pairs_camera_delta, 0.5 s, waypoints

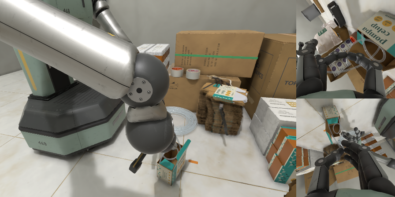R 37 121 454, 14 32 94, -84 -46 28, 0, tips 0 -13 145, 23 -2 145, 0 3 148, -23 1 146. L 60 185 599, 7 75 -66, 60 49 63, 0, tips 0 13 130, 23 -77 146, 0 -3 133, -23 -77 146. Camera 603, -3 -89 -46

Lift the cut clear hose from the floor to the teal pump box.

R: position x=-7 y=+48 z=+25 rotation rx=-6.5 ry=-0.5 rz=-7.1 grip=+1 thumb thumb_x=+0 thumb_y=+4 thumb_z=-2 index index_x=+0 index_y=+0 index_z=+0 middle middle_x=+0 middle_y=-5 middle_z=-2 ring ring_x=+0 ring_y=+0 ring_z=+0 | L: position x=+2 y=+0 z=+17 rotation rx=+11.5 ry=+17.4 rz=-9.5 thumb thumb_x=+0 thumb_y=-9 thumb_z=-6 index index_x=+0 index_y=-1 index_z=+0 middle middle_x=+0 middle_y=+13 middle_z=-10 ring ring_x=+0 ring_y=-1 ring_z=+0
